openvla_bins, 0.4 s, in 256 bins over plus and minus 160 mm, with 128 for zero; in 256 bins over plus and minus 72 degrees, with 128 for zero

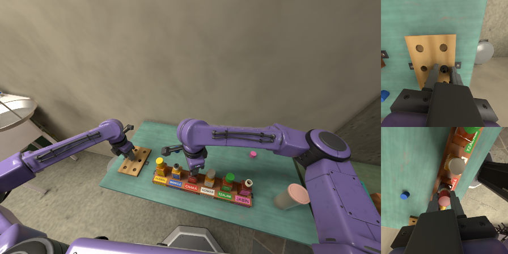R 9 161 501, 0 69 72, 28 69 -67, 28. L -316 153 658, 0 69 72, -90 -31 30, 30. Base. Head 5 46. Camera 1360, 0 -69 -72

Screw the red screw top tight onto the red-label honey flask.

128 130 130 128 187 190 50 128 128 128 128 128 128 81 128 128 128 128 128
